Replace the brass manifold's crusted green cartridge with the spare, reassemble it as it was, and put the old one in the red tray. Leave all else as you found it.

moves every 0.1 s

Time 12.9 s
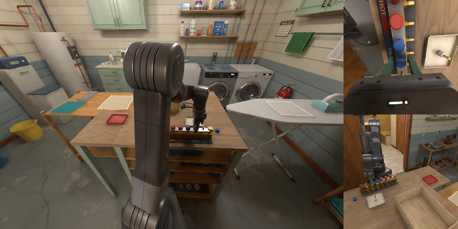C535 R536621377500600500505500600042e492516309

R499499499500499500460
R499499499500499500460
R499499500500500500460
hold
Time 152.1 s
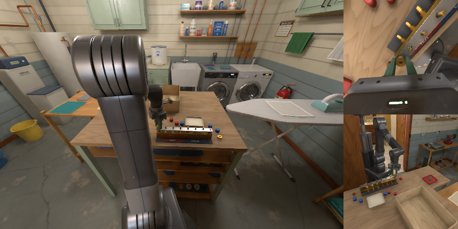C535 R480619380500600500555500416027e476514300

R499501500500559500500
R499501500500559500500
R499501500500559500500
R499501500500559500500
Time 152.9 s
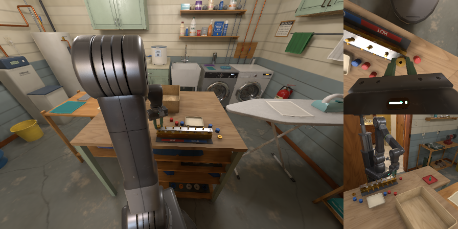C535 R480619380500600500411500454027e476514300

R499501500500560500500
R499501501501560500500
R499501501501559500500
R499501501500559500500
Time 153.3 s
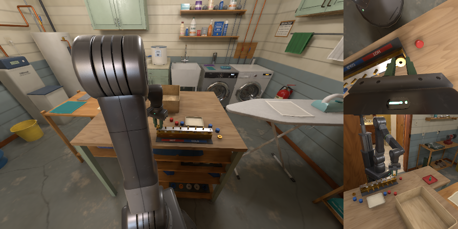C535 R480620380500600500414500551027e476514301

R500501500500559500500
R500501500501559500500
R500501500500559500500
R500501500500559500500
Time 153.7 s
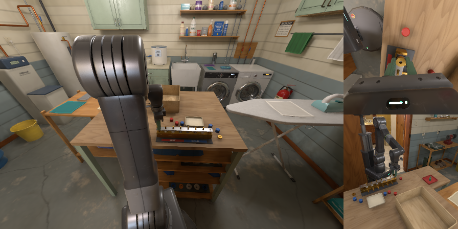C535 R480620380500600500475500597027e476514301

R500501500501559500500
R500501500500559500500
R500501500500559500500
R500501500500559500500
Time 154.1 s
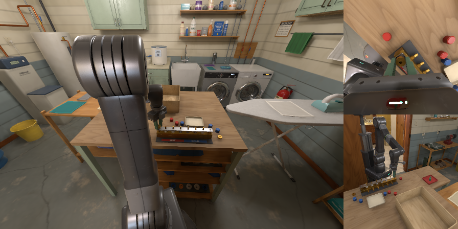C535 R480620380500600500569500573026e476514301

R500501500500555500500
R500501500500535499500
hold
hold
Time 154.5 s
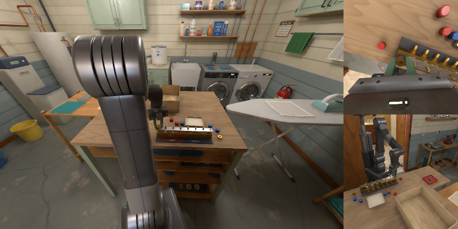C535 R480620380500600500592500538026e476514301

R500501500500501500500
R500500500500500500500
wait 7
R500500500500500500510
R500500500500500500508
hold
hold
hold
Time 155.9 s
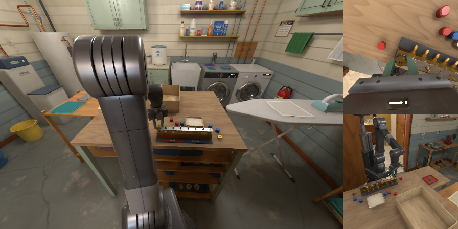C535 R480620380500600500592500539034e476514301

hold
hold
R500499499500485500500
R499499499501461500500
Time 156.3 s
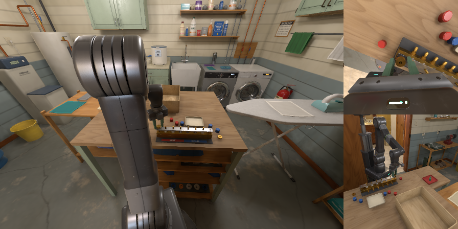C535 R480620380500600500584500555034e476514301

R499499499501446500500
R500500499500442500500
R500500499499442500500
R500500499500442500500
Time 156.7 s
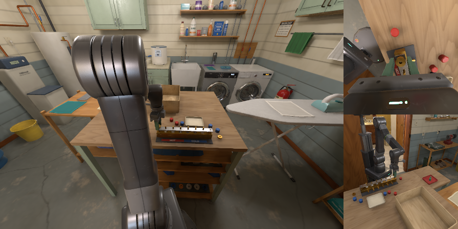C535 R480620380500600500522500598034e476514300

R500499500500442500500
R500499500500442500500
R500500499500441500500
R500500499500441500500
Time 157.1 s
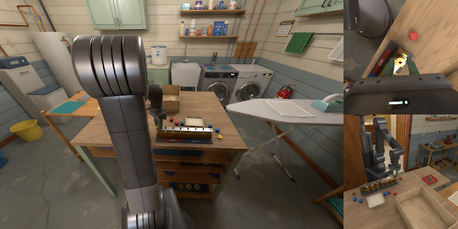C535 R480620380500600500429500570034e476514300

R500500499500442500500
R500500499500442500500
R500499499500442500500
R500499500500442500500
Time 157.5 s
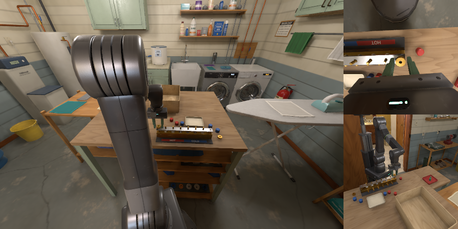C535 R480620380500600500401500489034e476514300

R500500500500442499500
R500500499500441499500
R500499499500441500500
R500499499500442500500
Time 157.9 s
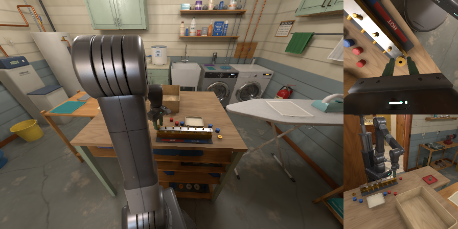C535 R480620380500600500447500415034e476514300

R500500500500442500500
R500500500500442500500
R500500499500442500500
R500499499500442500465
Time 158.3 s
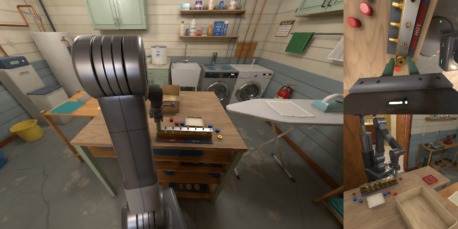C535 R480620380500600500522500402034e476514300

R500499499500457500500
R500500500500481500500
hold
hold
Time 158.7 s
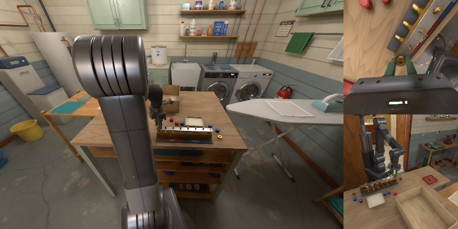C535 R480620380500600500557500418027e476514301

hold
hold
R499500500500516500500
R499501500501540500500
R499501500501554500500
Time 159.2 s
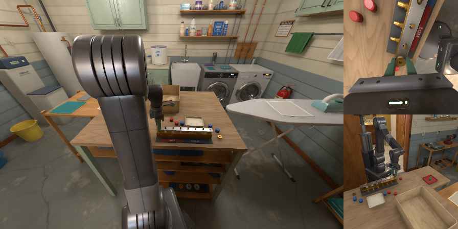C535 R480620380500600500522500402027e476514300

R499501500500558500500
R499501500500559500500
R499501500500560500500
R499501500500560500500
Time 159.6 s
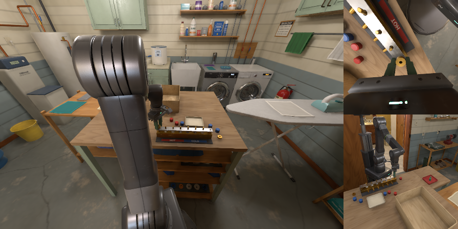C535 R480620380500600500437500422027e476514301

R499501500500559500500
R499501500500559500500
R499501500500559500500
R499501500500559500500
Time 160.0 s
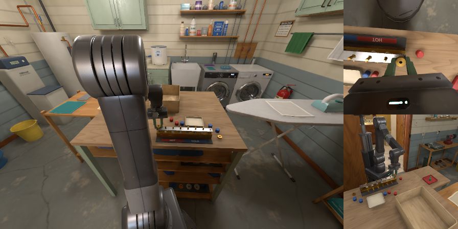C535 R480620380500600500400500500027e476514301

R499501500500560500500
R499501500500560500500
R499501500500559500500
R499501500500559500500
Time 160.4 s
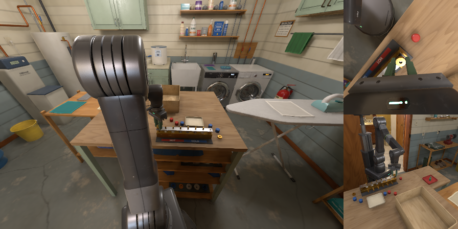C535 R480620380500600500437500578027e476514301

R499501500500559500500
R499501500500559500500
R499501500500560500500
R499501500500560500500
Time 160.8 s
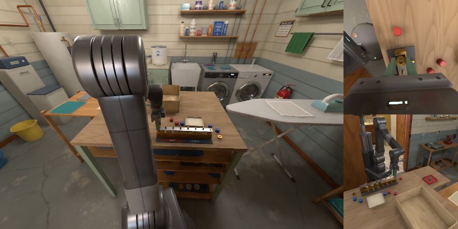C535 R480620380500600500522500597027e476514301

R499501500500559500500
R499501500500559500500
R499501500500559500500
R499501500500544500500
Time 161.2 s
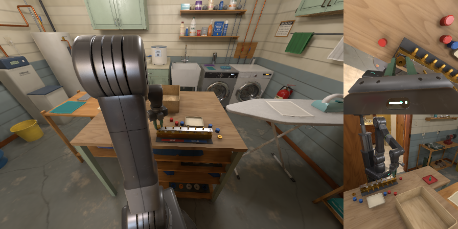C535 R480620380500600500584500554027e476514301

R499501500500520500500
hold
hold
R500500500500500500500
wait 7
R500500500500500500510
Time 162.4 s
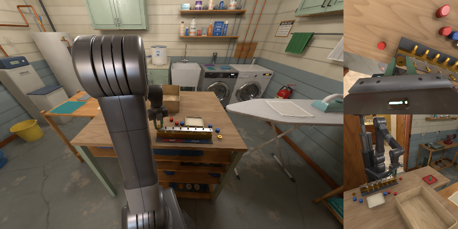C535 R480620380500600500592500539027e476514301

R500500500500500500508
hold
hold
R500499499500499500500
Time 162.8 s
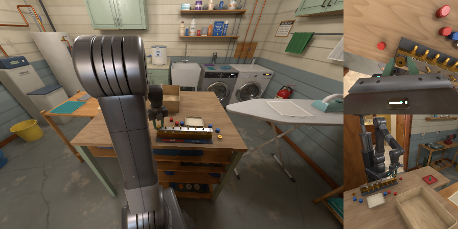C535 R480620380500600500592500539035e476514301

R500499499500483500500
R499500499500459500500
R499500499500445500500
R500499500500442500500
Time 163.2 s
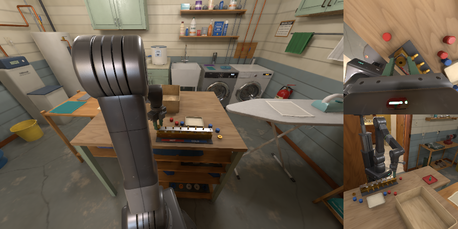C535 R480620380500600500551500586035e476514301

R500499500500442500500
R500500499500442500500
R500500499500442500500
R500500499500442500500
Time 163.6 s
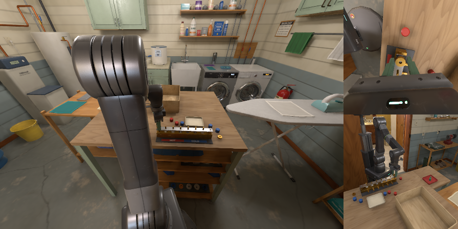C535 R480620380500600500476500597035e476514300

R500500500500441500500
R500499500500441500500
R500499499500442500500
R500500499500442500500
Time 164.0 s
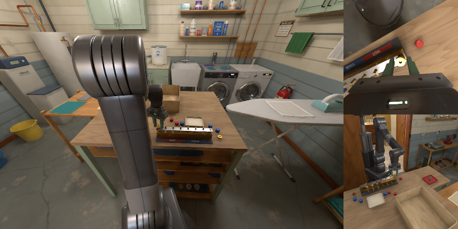C535 R480620380500600500405500531035e476514300

R500500499500442500500
R500500499500442500500
R500499499500441500500
R500499500500441499500
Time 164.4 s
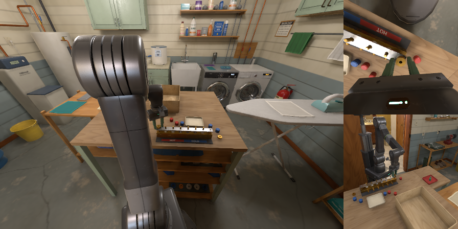C535 R480620380500600500417500445035e476514300

R500500500500442499500
R499500499500442500500
R500499499500442500500
R500499499500442500500
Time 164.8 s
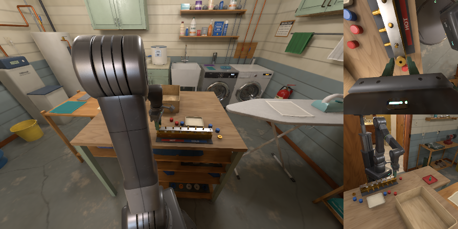C535 R480620380500600500480500402035e476514300

R500500500500442500500
R500500500500442500465
R500500499500459500500
R500499499500483500500
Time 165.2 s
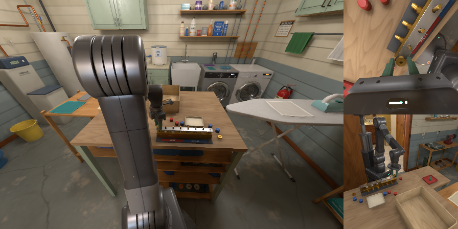C535 R480620380500600500557500418035e476514301

hold
hold
hold
R500500500500501500500
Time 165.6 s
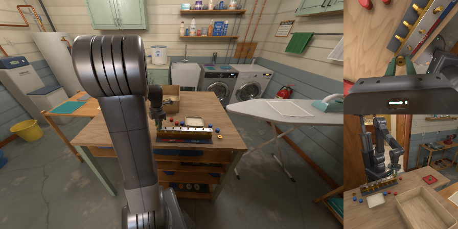C535 R480620380500600500558500418025e476514301

R500500500500518500500
R500501500500542500500
R500501500500555500500
R500501500500558500500
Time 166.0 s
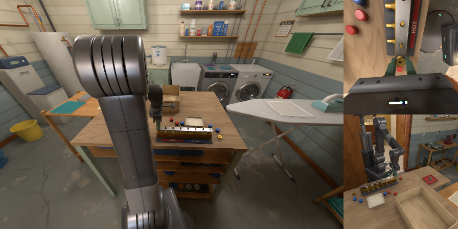C535 R480620380500600500497500400025e476514301

R500501500500559500500
R500501500500559500500
R500501500500558500500
R500501500500558500500
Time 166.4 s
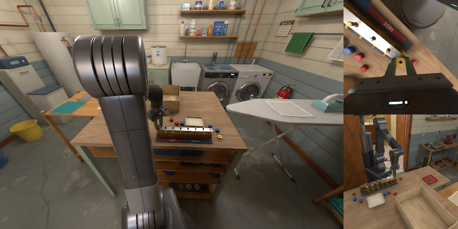C535 R480620380500600500420500440025e476514301

R500501500500559500500
R499501500500559500500
R499501500500558499500
R499501500500558500500
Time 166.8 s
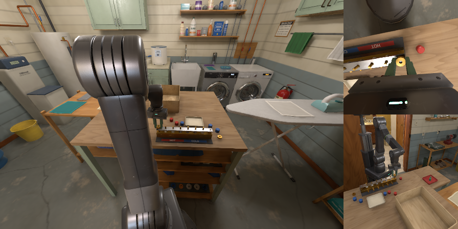C535 R480620380500600500403500525025e476514301

R500501500500559500500
R500501500500559500500
R499501500500559500500
R499501500500558500500
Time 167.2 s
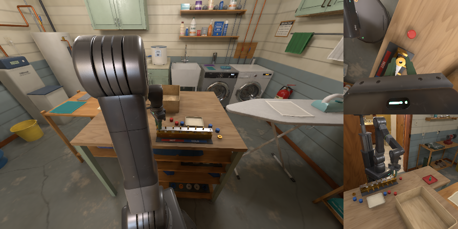C535 R480620380500600500449500586025e476514301

R499501500500558500500
R499501500500559500500
R499501500500559500500
R499501500500558500500
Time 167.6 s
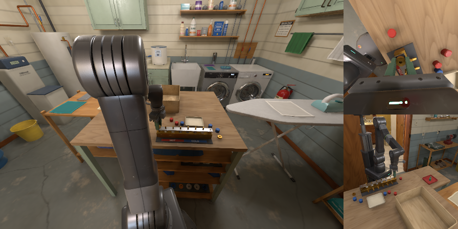C535 R480620380500600500546500589025e476514301

R499501500500558500500
R499501500500558500500
R499501500500541500500
R499501500500517500500
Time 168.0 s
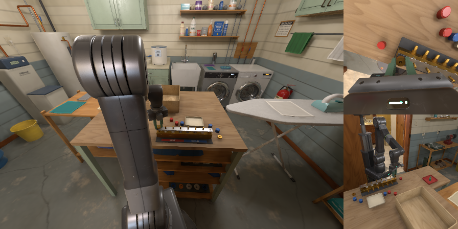C535 R480620380500600500592500539025e476514301

hold
hold
R500500500
hold
hold
hold
R500500500500500500500
hold
hold
hold
R500500500500500500510
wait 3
